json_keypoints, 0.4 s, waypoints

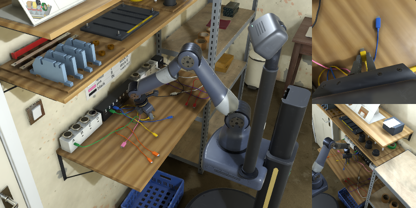R 508 41 935, -14 -35 -93, -92 39 -1, 17. Base. Camera -216 1256 2085, 39 -69 -60, -88 -48 -1
{"arm": {"points": [525.3, 83.4, 1046.1, 525.1, 34.2, 935.1, 491.3, 48.6, 934.9]}, "base": [0.0, 0.0, 0.000]}

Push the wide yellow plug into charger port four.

{"arm": {"points": [527.6, 82.1, 1044.5, 519.7, 36.1, 933.5, 501.3, 43.9, 933.4]}}
